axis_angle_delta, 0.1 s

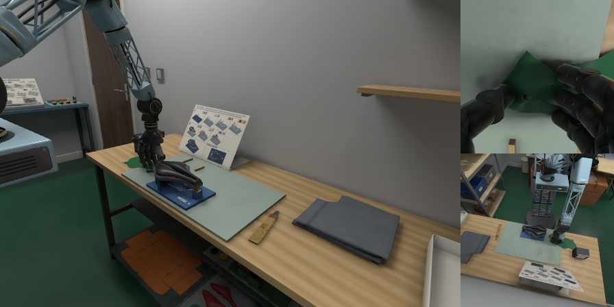R 653 142 45, -1 0 -100, 13 99 0, 46, tips 0 -39 176, 30 30 178, 0 30 178, -30 30 178. Base. Camera -36 -726 514, 79 50 -36, 55 -84 4

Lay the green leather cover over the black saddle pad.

position: 0.0 0.0 1.7; gripper: 4.4; thumb: 0.0 0.3 -0.1; index: 0.0 -0.3 -0.1; middle: 0.0 -0.3 0.0; ring: 0.0 -0.3 -0.1
base: 0.0 0.0 0.0
